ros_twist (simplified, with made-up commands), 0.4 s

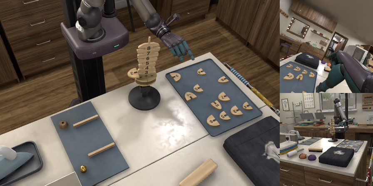R 485 264 1083, 69 18 -70, 72 -12 68, 72, tips 15 -12 123, 15 106 124, 7 44 74, -10 40 66, -21 40 59. Base. Camera 1211 -395 1950, -57 33 -75, 49 87 1

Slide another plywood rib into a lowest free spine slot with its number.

twist: {linear: {x: -0.155, y: -0.091, z: -0.013}, angular: {x: 0.72, y: -0.07, z: -0.86}}
gripper: {position: 0.072}
thumb: {thumb_x: 0.000, thumb_y: 0.000, thumb_z: 0.000}
index: {index_x: 0.000, index_y: 0.000, index_z: 0.000}
middle: {middle_x: 0.000, middle_y: 0.000, middle_z: 0.000}
ring: {ring_x: 0.000, ring_y: 0.000, ring_z: 0.000}
little: {little_x: 0.000, little_y: 0.000, little_z: 0.000}
cmd_vel: {linear: {x: 0.000, y: 0.000}, angular: {z: 0.000}}
